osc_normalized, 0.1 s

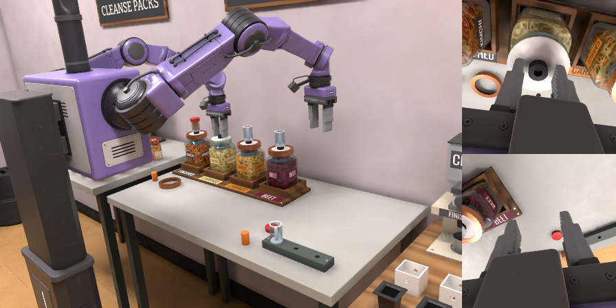R 616 -360 262, 0 0 -100, -28 -96 0, 51. L 634 118 173, 0 0 -100, 0 -100 0, 37. Base. Camera -442 -1056 593, 66 69 -30, 70 -71 -9

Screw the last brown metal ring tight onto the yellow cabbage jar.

[0.000, 0.000, 0.000, 0.000, 0.000, 0.000, -0.08, -0.059, 0.008, 0.062, 0.000, 0.000, 0.000, 0.22, 0.000, 0.000, 0.000]
